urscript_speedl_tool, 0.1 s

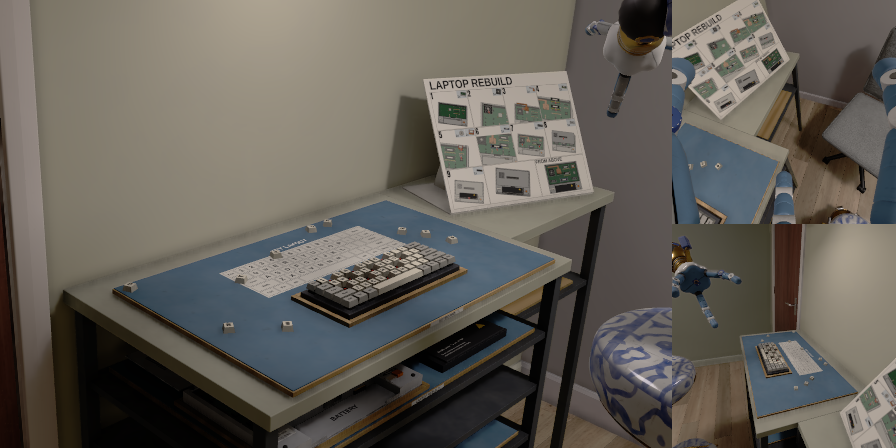R 491 233 1419, 25 41 88, 69 56 -46, 142, tips 0 -82 147, 71 41 147, -71 41 147. Base. Camera 635, 2 36 93, 100 -6 0

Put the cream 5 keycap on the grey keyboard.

speedl(in_tool([-0.485, 0.106, 0.046, -0.77, -1.21, 1.62]), a=5)
rq_move(0)
set_thumb([0.000, 0.000, 0.000])
set_index([0.000, 0.000, 0.000])
set_middle([0.000, 0.000, 0.000])
set_base([0.000, 0.000, 0.00])
